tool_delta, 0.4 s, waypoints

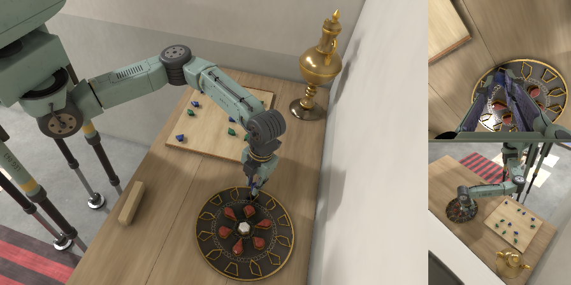R 121 732 464, -1 100 0, 71 1 -70, 21. Base. Camera 794, 0 76 65, 100 0 0

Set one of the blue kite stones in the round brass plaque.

R497506512499500498480
